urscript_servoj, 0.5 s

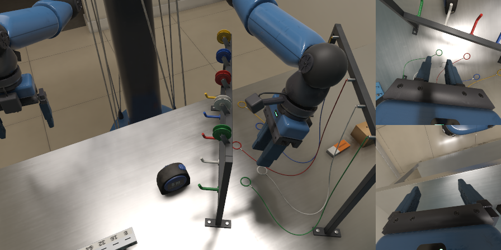R joints 27 -8 122 0 -109 -27, 355 -358 95, 8 -5 -100, 0 100 -5, 94. L joints -4 32 68 19 -98 78, 624 107 106, 1 -32 -95, -95 30 -11, 36. Torso joints 772. Base. Camera 938 -180 659, -61 23 -76, 36 93 0
servoj([0.4739, -0.1457, 2.1338, -0.0052, -1.8962, -0.4772]) # right
rq_move(0) # right
servoj([-0.0671, 0.5631, 1.1809, 0.3296, -1.7077, 1.3626]) # left
rq_move(159) # left
set_torso([0.772])
set_base([0.000, 0.000, 0.0000])

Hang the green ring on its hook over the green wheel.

servoj([-0.0728, 0.6449, 0.8751, 0.3795, -1.5680, 1.4345]) # left
set_base([0.000, 0.000, -0.0004])
